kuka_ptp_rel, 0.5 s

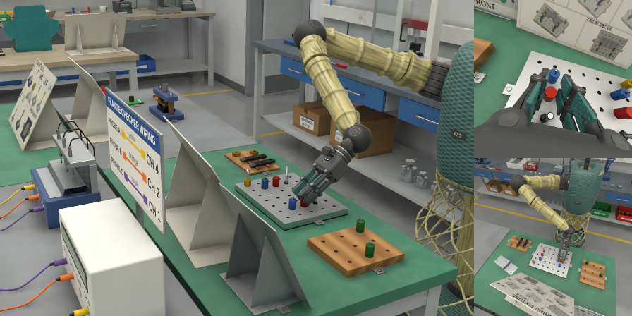R joints 113 26 55 114 43 66 111, 817 -26 62, 78 -4 -62, -6 -100 -1, 24. Torso joints 569. Camera 1745 1141 753, -48 -80 -37, -86 51 1

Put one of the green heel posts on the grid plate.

PTP_REL {A1 0.70, A2 0.14, A3 0.28, A4 0.23, A5 0.81, A6 0.08, A7 -0.46}
GRIP(32.5)
